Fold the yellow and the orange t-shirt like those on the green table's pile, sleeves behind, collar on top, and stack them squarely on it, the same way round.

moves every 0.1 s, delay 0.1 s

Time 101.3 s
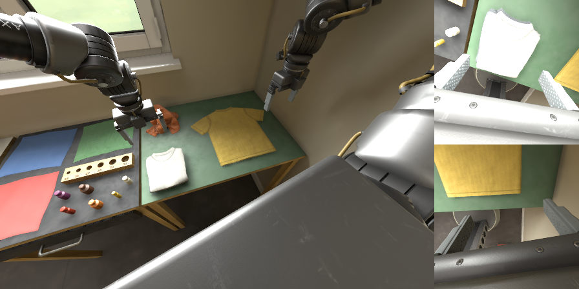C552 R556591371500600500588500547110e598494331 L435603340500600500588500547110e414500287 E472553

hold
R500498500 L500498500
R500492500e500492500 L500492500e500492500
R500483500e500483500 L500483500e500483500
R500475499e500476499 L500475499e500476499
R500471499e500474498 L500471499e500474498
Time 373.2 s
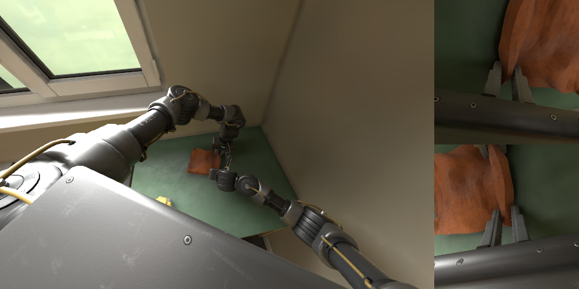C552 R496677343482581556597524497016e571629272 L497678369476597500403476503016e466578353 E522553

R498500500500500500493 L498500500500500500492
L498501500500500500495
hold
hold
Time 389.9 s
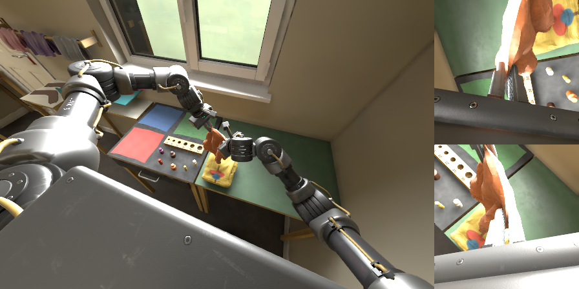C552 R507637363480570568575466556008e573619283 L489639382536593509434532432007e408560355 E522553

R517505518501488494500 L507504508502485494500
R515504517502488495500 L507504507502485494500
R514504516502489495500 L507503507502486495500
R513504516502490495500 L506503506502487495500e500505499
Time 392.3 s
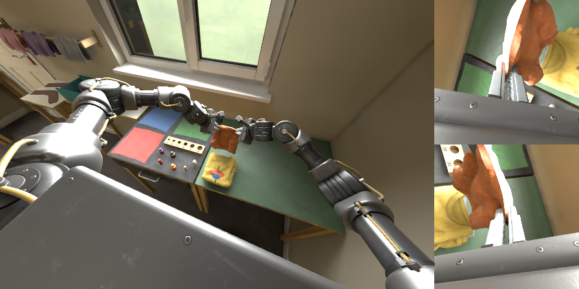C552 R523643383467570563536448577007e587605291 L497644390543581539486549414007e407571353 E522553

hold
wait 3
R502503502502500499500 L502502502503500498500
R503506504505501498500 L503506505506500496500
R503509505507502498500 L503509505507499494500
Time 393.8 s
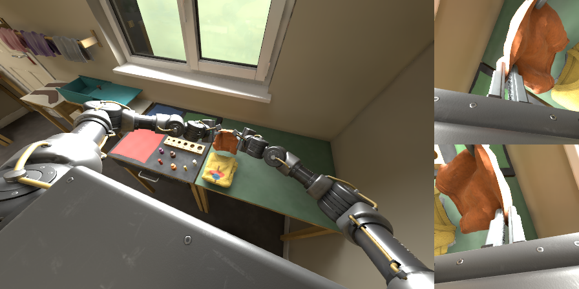C552 R524653385477554581536427558007e589613283 L499653392553561559498570429007e400587345 E522553

R492512474511503497500 L490512474511497495500
R492511473510503498500 L490511473510497496500
R493509476508503498500 L491510475508498497500
R494509478507502499500e494510491 L492509477507498497500
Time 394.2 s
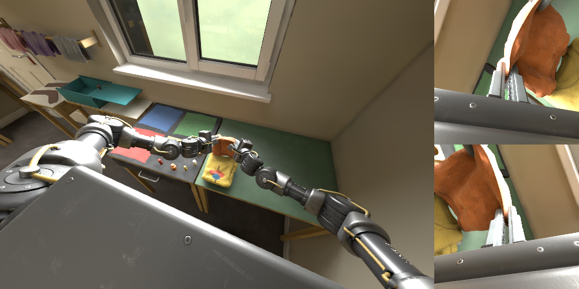C552 R521657376482542589535418546007e588620277 L496657383555548568504580440007e398597339 E522553

R494507480506502499500 L493508480506498497500
R495506482505502499500 L494507482505499498500
R495505484504501499500 L494505483504499499500
R495504486503501499500 L495504485503499499500
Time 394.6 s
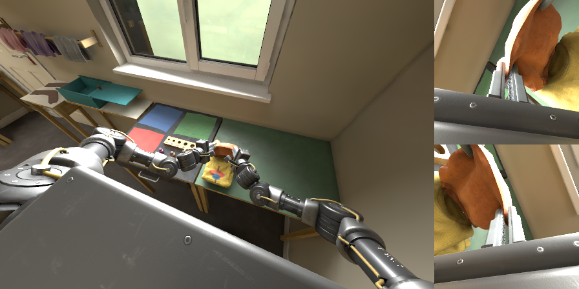C552 R519661367485535593534414538007e586624273 L493661374555541573508584447007e397607331 E522553

R496503487 L496503487502499499500
R498502492501501500500 L498501492
L499500496
hold
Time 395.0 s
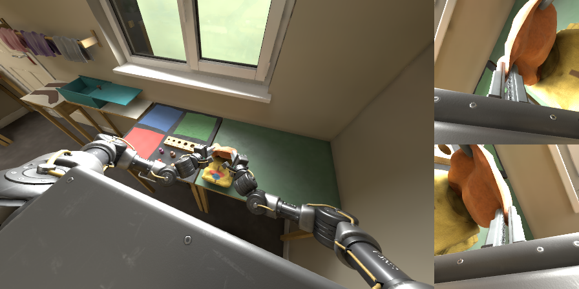C552 R517662363486533593534413536007e585626271 L492662370555539574509585448007e397610329 E522553

hold
hold
hold
hold
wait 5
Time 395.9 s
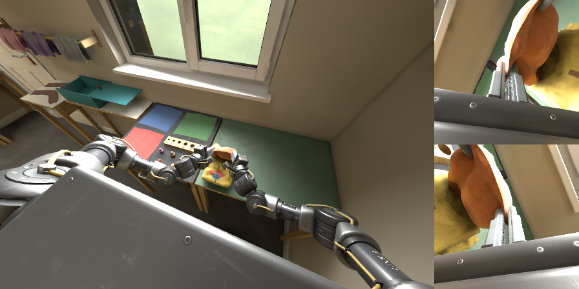C552 R517662363486533593534413536007e584626271 L492662369555539574509585448007e397610329 E522553

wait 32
R499502495502501500500 L498502496502500499500
R498504491503501499500 L497505491503499499500
R496507487503501499500 L495507487504499499500e504513491
R496508486504501499500 L495507485505499499500
R495511483505501499500 L494510484505499499500
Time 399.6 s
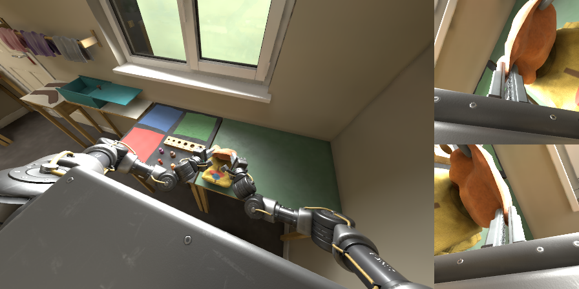C552 R516664360487530594534412533007e583628269 L491664366554537576510587451007e398613326 E522553

R495512482505501499500 L495513482505499499500
R494514480505502499500e484511488 L494514481505499498500
R494515480506502499500 L493515480505499498500e502520476
R494518480506502499500 L493517479505499498500e499521471
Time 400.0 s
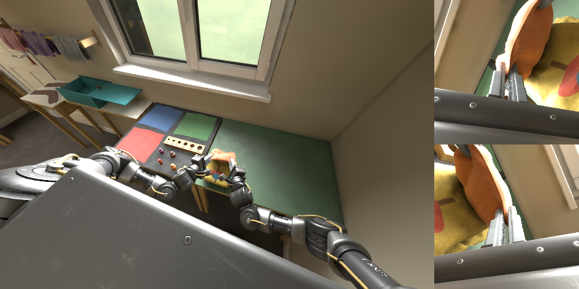C552 R514668353488525596533410527007e578632265 L489668360554531578512589457007e399619321 E522553

R494519481505502499500 L493518480505499497500e498520468
R494518482505502499500 L494518481504500497500e498518469
R495517483505501499500 L494517484503500497500e498515471
R496516486504501499500 L495516486503500497500e498513475
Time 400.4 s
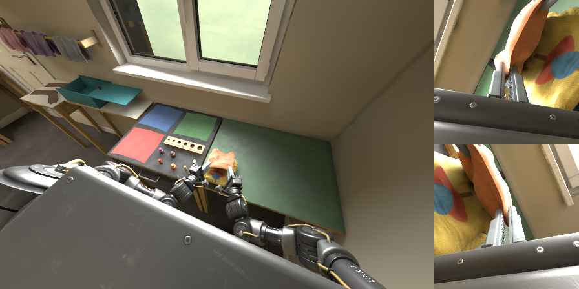C552 R512675346491518598532408520007e570637259 L486676352555524580515591462007e399627309 E522553

R497515488503501499500 L496514488502500497500e500511480
R498513491502501499500 L497513490502500498500
R498511492502501500500 L497510492501500498500
R499506495 L498506495
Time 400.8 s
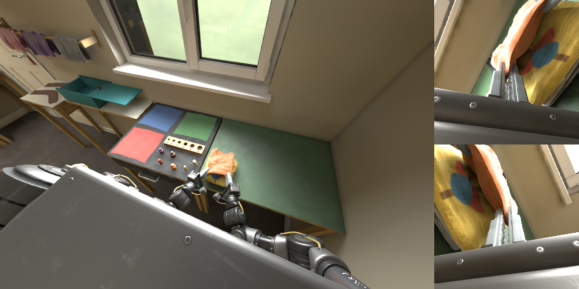C552 R510681341491513599531406515007e564640254 L485681347555520581518592465007e399631301 E522553

hold
hold
L500500500
hold
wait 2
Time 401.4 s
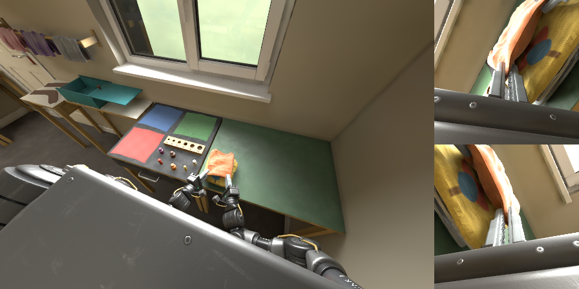C552 R510683339492512599532406514007e562640252 L484683346556520581519592465007e399632300 E522553

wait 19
R499501498 L499501499501501500500
R498502495500501499500 L498502498501502500500
R497503493 L497502496500503500500
R496503492500502500500 L497502496500503500500
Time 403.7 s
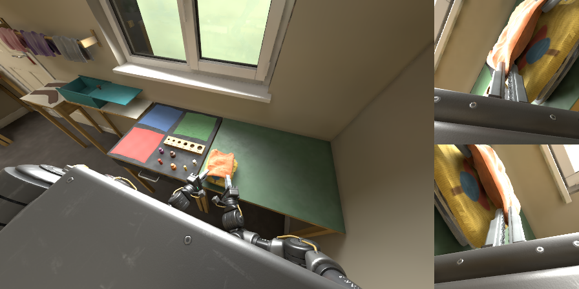C552 R509683338492512599531406514007e562641252 L484683346557519580518592465007e399632300 E522553

R497503493 L497502496500503500500
R497502493 L497502497
L498501498500501499500
hold
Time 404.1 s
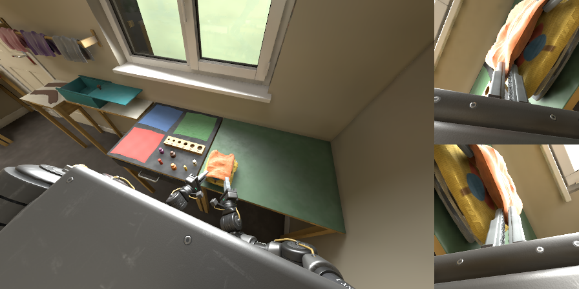C552 R508684336494512599532406514007e559641250 L483684345560520578517592464007e398631300 E522553

hold
hold
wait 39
R501499499500501500521 L499499499500501500521
R501498498 L499498498
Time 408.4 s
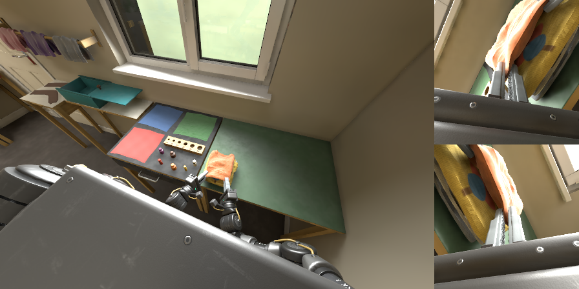C552 R508684336494512599532406514007e559642249 L483684344560519577517592464007e397631300 E522553

R500497498 L499497498
R500498497 L498497497
R500498494 L497497495
R501499490 L495498493
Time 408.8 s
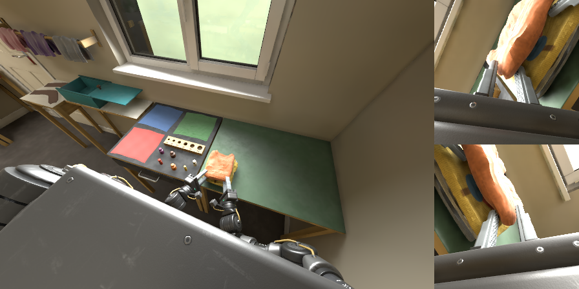C552 R508683335495513599532406514028e559642249 L482683344561519577517592464028e396630300 E522553

R501499488e504503489 L493499491
R500499487e503504486 L492500489
R500498484e504505483 L491499487
R501498481e505505479 L489499485e489499484
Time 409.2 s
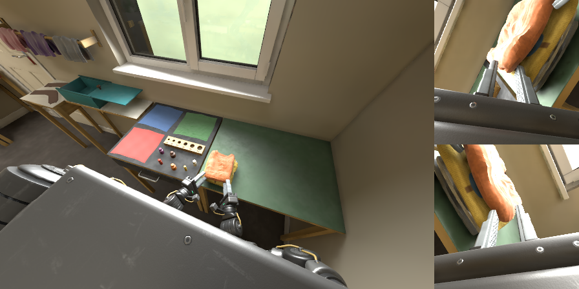C552 R508683330494513599532406514028e561643246 L480683340561519577517592464028e394630298 E522553

R502498479e505505477 L487498484e487499482
R501498480e504505477 L487498484e488498482
R500499486e503503485 L492498489
R500499495e501501494
